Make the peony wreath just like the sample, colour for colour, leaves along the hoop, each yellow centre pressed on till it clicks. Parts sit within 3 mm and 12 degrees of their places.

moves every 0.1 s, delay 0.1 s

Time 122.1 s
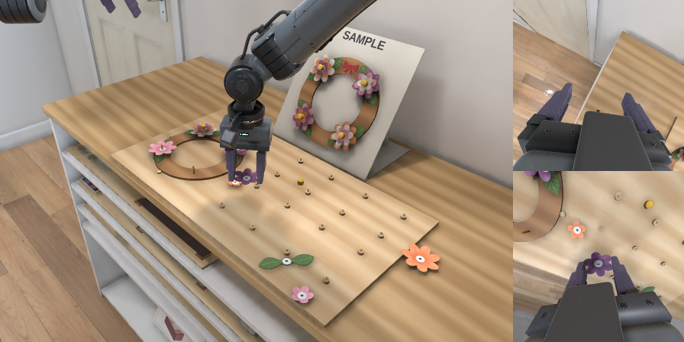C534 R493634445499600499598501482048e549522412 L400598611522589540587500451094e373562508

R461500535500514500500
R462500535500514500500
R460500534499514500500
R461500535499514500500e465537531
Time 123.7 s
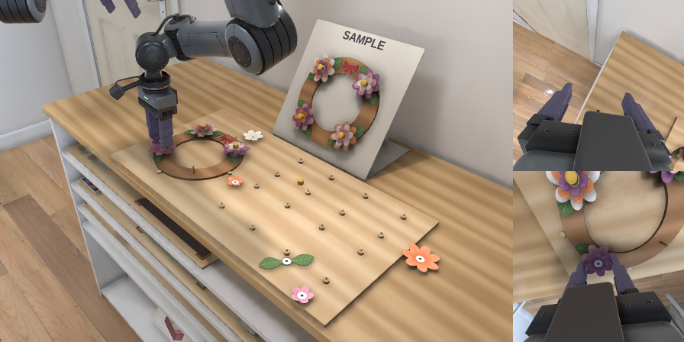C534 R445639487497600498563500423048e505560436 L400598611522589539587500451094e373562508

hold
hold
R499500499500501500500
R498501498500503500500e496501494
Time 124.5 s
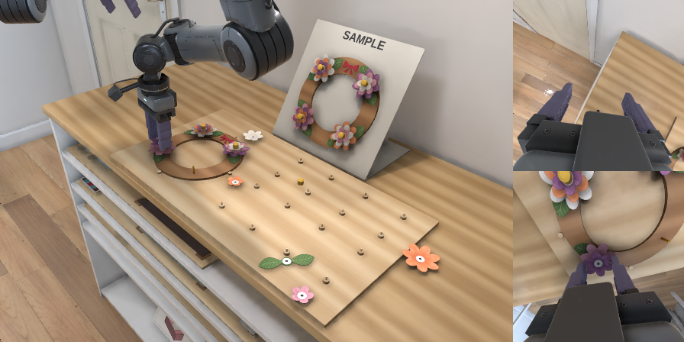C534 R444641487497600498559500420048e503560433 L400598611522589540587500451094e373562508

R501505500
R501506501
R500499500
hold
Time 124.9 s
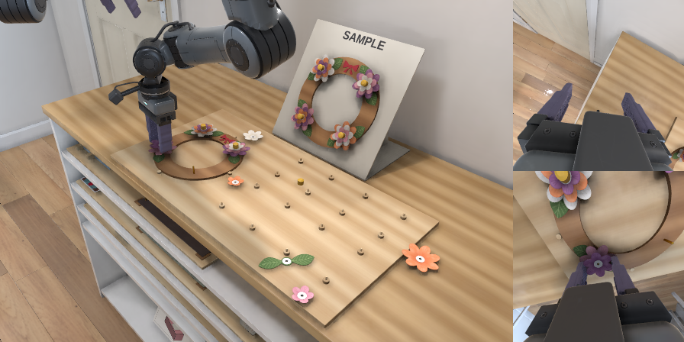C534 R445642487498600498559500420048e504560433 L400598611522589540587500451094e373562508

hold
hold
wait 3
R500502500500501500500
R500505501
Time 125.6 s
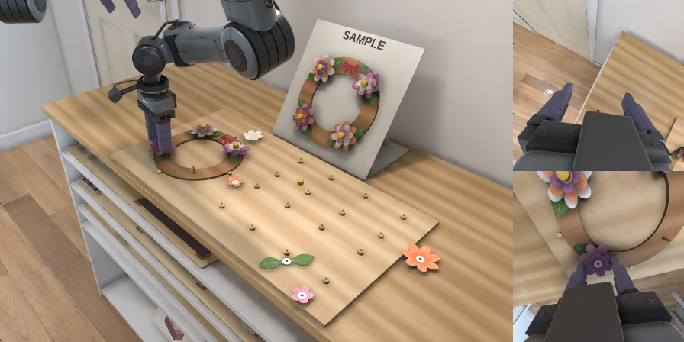C534 R444641487497600498559500419047e504560433 L400598611522589540587500451094e373562508

R501506501
R500506500499500500508
hold
hold
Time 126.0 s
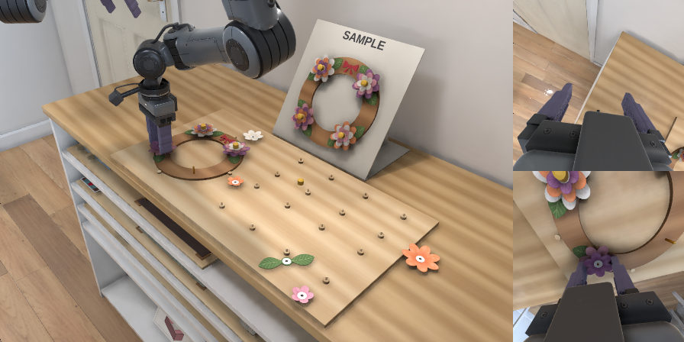C534 R445644487498600498559499419047e504560434 L400598611522589540587500451094e373562508

R500500500
hold
hold
R500493500
R502485499500500500485
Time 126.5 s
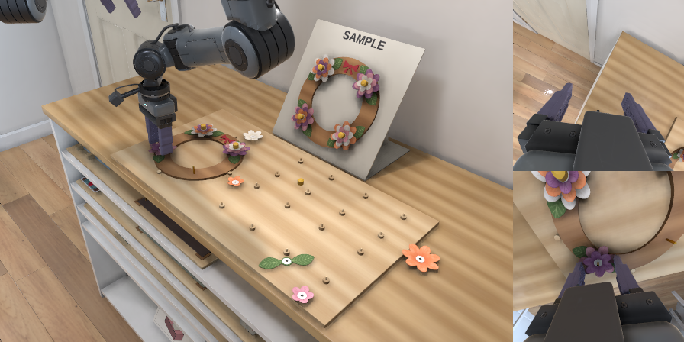C534 R445643487498600497559499419055e503560433 L400598611522589540587500451094e373562508

R509483494500502500500e495501477
R520484488500504499500e499499468
R529489481500505499500
R533494479500506499500
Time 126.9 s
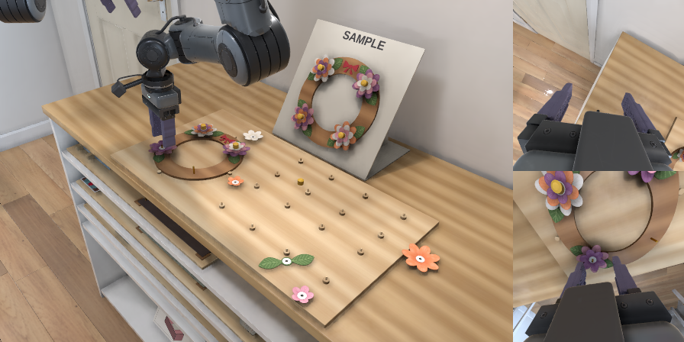C534 R451636483498600498555500417040e503559421 L400598611522589539587500451094e373562508

R535498478500506499500
R535500477500506499500
R535500478501506499500e535480480
R535500478501506500500e535477481
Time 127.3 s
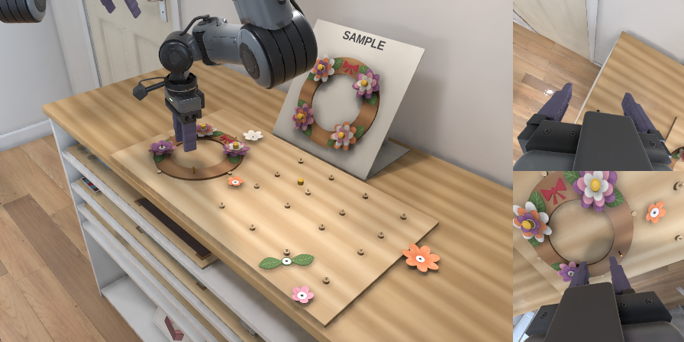C534 R466635473499600498547499412040e516552410 L400598611522589539587500451094e373562508

R536500478500507500500e530475480
R534501477500507499500e527474480
R533503479500506499500
R532506480500506500500
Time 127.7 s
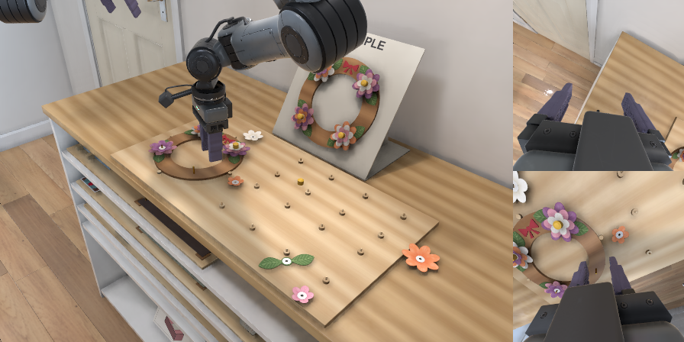C534 R482635463500600499538499408040e529541402 L400598611522589539587500451094e373562508

R524509485501506500500
R516510490501505499500
R507509495500503500500
R502506499500502500500
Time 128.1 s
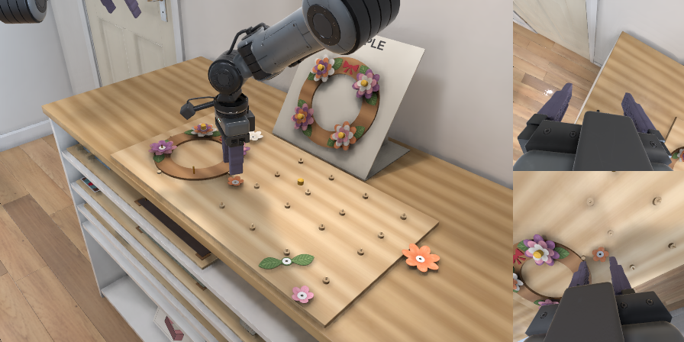C534 R491639457500600500530500405040e532536398 L400598611522589539587500451094e373562508

R500503500
hold
R500501500
hold
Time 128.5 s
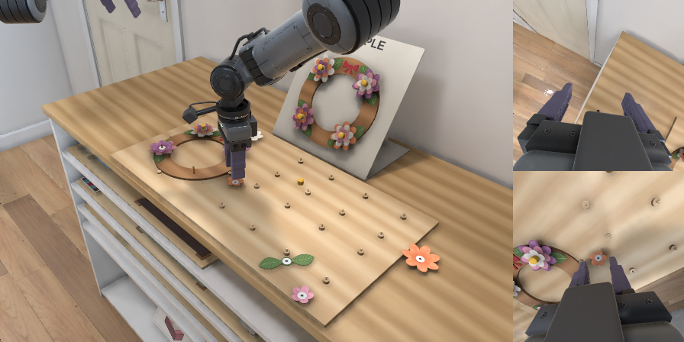C534 R491640457500600500529500404040e532536398 L400598611522589540587500451094e373562508

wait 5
R500500501
hold
hold
hold
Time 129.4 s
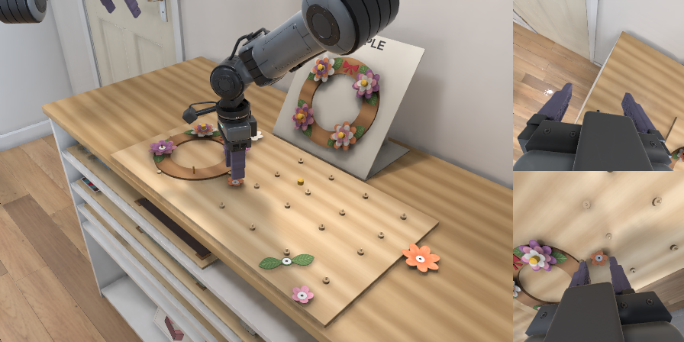C534 R491640457500600500529500404040e532536398 L400598611522589540587500451094e373562508

R500506499
R500513499
R500513500
R501511500
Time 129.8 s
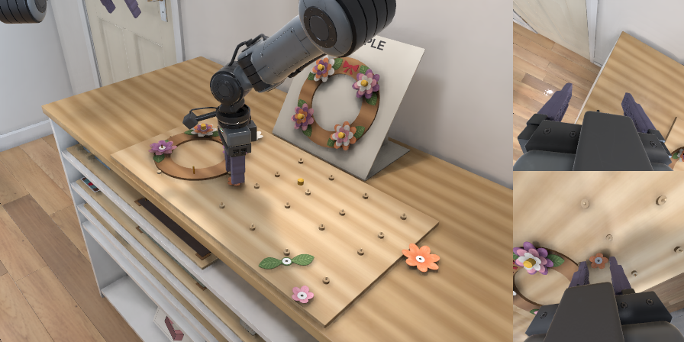C534 R491645457500600500529500404040e531538398 L400598611522589540587500451094e373562508

R500508500
R499505500
hold
R500501500
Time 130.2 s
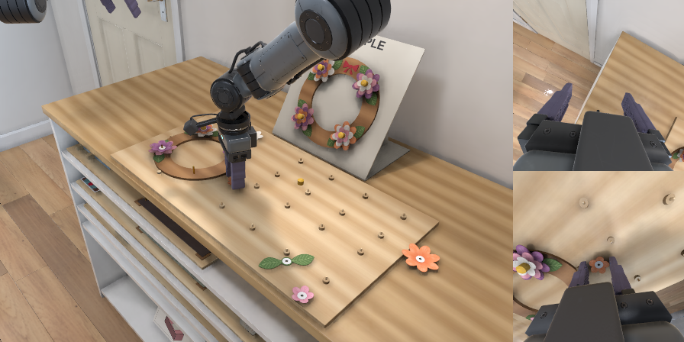C534 R491647457500600500529500404040e530539399 L400598611522589540587500451094e373562508

R500500499500500500492
hold
R501500500
hold
hold
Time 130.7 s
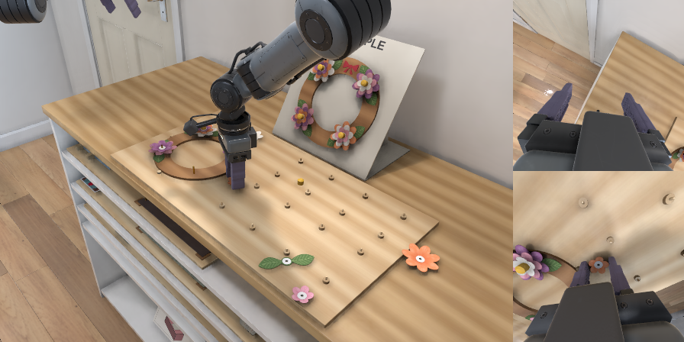C534 R491647457500600500529500404035e530539399 L400598611522589539587500451094e373562508

hold
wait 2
R500493500
R499485500e506494499
R494477504e505495500
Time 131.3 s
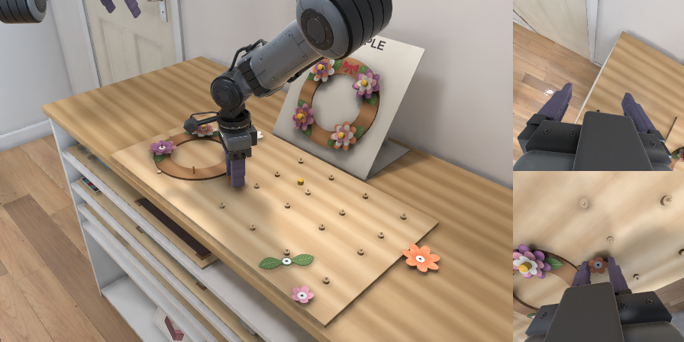C534 R491644457500600500529500404035e531537398 L400598611522589539587500451094e373562508

R487473509500499500500
R477478515
R469486520
R463493524500499500500e467530513
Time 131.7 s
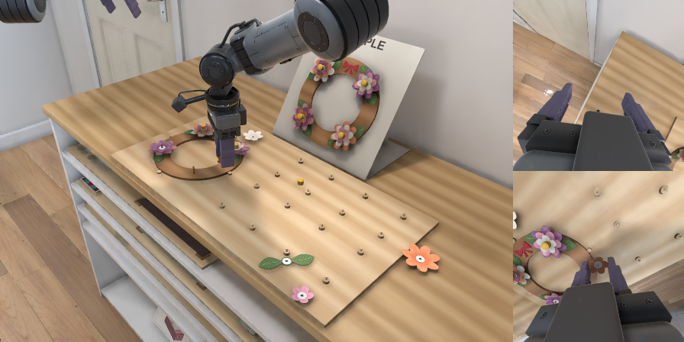C534 R482634463500600500530500405035e527542401 L400598611522589539587500451094e373562508

R463498525e456532508
R463500524e453529507
R462500523e461523514
R463500525e469518522
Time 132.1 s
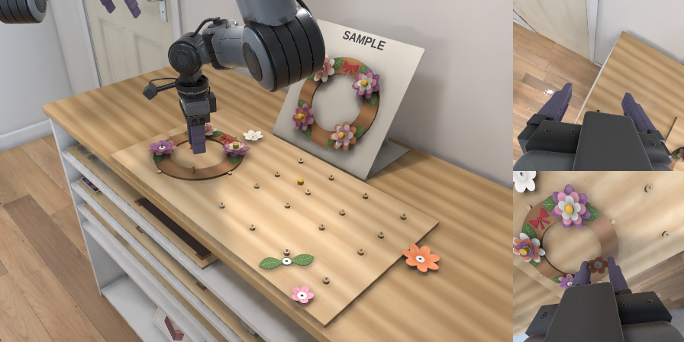C534 R465634474500600500531500405035e508555406 L400598611522589539587500451094e373562508

R464501525500499500500e474515525
R465503523e479513527
R468504521500499500500e484510527
R477507516
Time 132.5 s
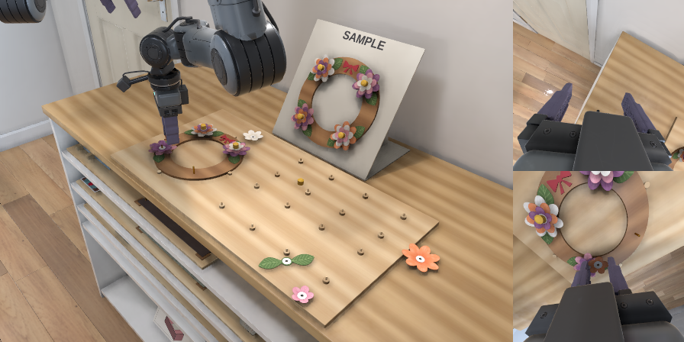C534 R450635485500600499532499405035e498560418 L400598611522589540587500451094e373562507

R485510510
R493510505
R498507502
R500504500
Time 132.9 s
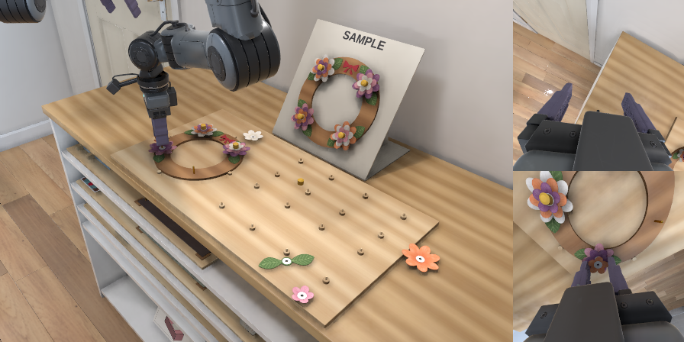C534 R446639488500600499532499405035e498561424 L400598611522589540587500451094e373562507

R500502499
hold
hold
hold
R500501500500499500500
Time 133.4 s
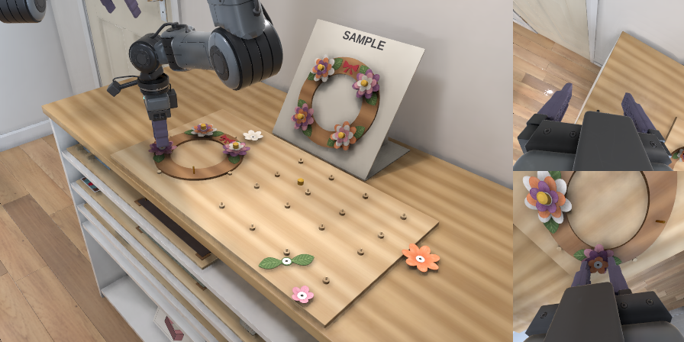C534 R446640487500600500532500405035e499561424 L400598611522589540587500451094e373562508

R500503500
R500504500
R500505499
R500506499
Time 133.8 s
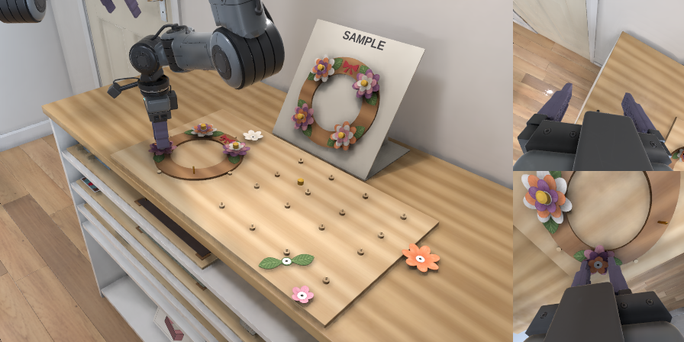C534 R445641487500600500533500406035e499561425 L400598611522589540587500451094e373562508

R500506500
hold
R500500500500500500508
R500500500
hold
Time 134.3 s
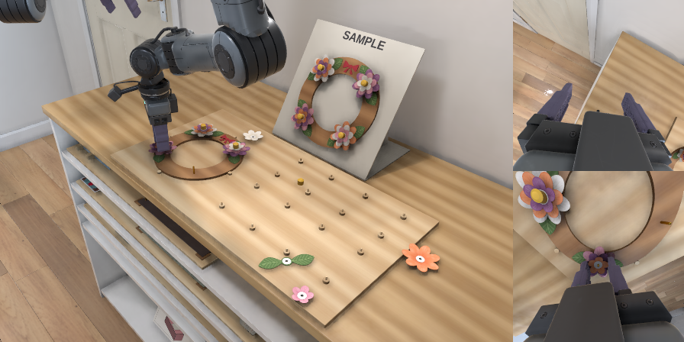C534 R446643487500600500533500406035e500561426 L400598611522589540587500451094e373562508

hold
hold
hold
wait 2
R500493500
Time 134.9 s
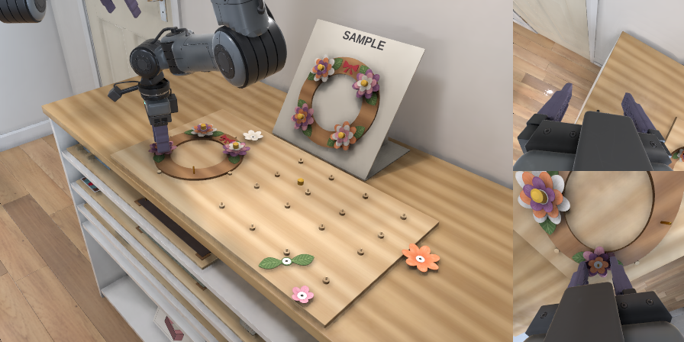C534 R445643487500600500533500406043e500561426 L400598611522589540587500451094e373562508

R502486499500500500480
R512484495500499500500
R525486491500498500500
R537491487500497500500e513493477
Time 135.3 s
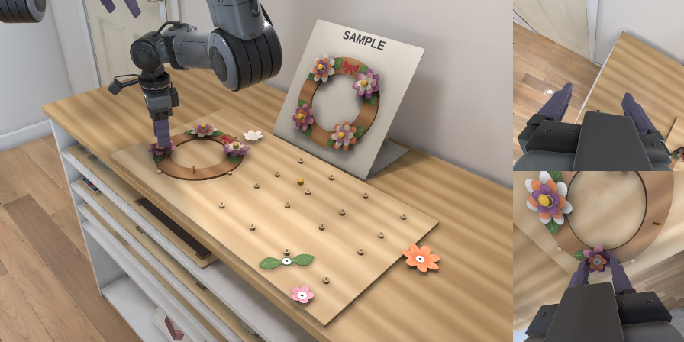C534 R449637486500600500534500406042e499560418 L400598611522589540587500451094e373562508

R545496484500497499500e520490478
R548498483500497499500e524488478
R548500482500496500500e527485480
R548500483500496500500e530482483
